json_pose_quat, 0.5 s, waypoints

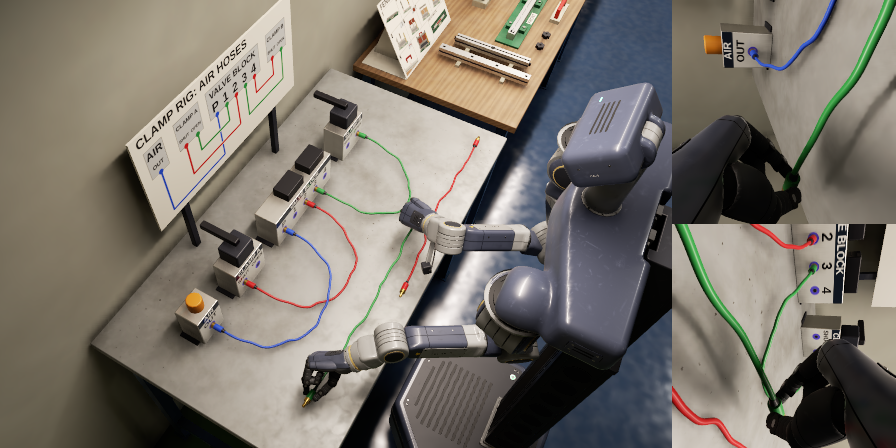R 386 -168 62, 4 -71 -70, 100 5 0, 3, tips 15 33 125, 16 58 126, 7 45 63, -10 42 57, -22 42 51. L 387 403 62, 3 71 -70, -100 4 1, 3, tips 15 -34 124, 16 -59 126, 7 -44 63, -10 -42 57, -22 -42 51. Base. Camera 151 768 1357, 27 -51 -82, -87 -49 2
{"right": {"position": [0.386, -0.168, 0.062], "rotation": [0.279, 0.636, 0.669, -0.264], "gripper": 0.003, "thumb": [0.015, 0.033, 0.125], "index": [0.016, 0.058, 0.126], "middle": [0.007, 0.045, 0.063], "ring": [-0.010, 0.042, 0.057], "little": [-0.022, 0.042, 0.051]}, "left": {"position": [0.387, 0.403, 0.062], "rotation": [0.276, -0.637, 0.668, 0.268], "gripper": 0.003, "thumb": [0.015, -0.034, 0.124], "index": [0.016, -0.059, 0.126], "middle": [0.007, -0.044, 0.063], "ring": [-0.010, -0.042, 0.057], "little": [-0.022, -0.042, 0.051]}, "base": [0.000, 0.000, 0.000]}

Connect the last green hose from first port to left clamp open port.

{"right": {"position": [0.442, -0.140, 0.097], "rotation": [0.319, 0.494, 0.782, -0.208], "gripper": 0.000, "thumb": [0.016, 0.046, 0.121], "index": [0.018, 0.045, 0.121], "middle": [0.007, 0.045, 0.062], "ring": [-0.010, 0.042, 0.056], "little": [-0.021, 0.041, 0.052]}, "left": {"position": [0.446, 0.361, 0.097], "rotation": [0.313, -0.499, 0.780, 0.210], "gripper": 0.000, "thumb": [0.017, -0.047, 0.121], "index": [0.018, -0.047, 0.123], "middle": [0.007, -0.045, 0.063], "ring": [-0.010, -0.043, 0.056], "little": [-0.021, -0.042, 0.051]}}
